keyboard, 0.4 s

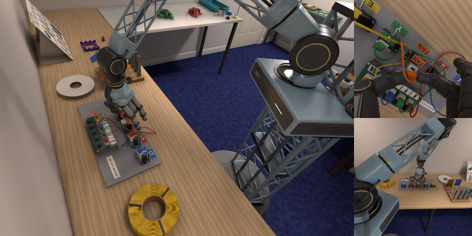R -168 659 623, 6 100 2, 92 -5 -38, 13, tips 0 -21 157, 30 95 176, 0 15 160, -30 95 176. Base. Camera 762, 9 72 69, 99 -12 0

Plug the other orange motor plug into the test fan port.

> d3 f4 s5 i1 e27 l1 x13
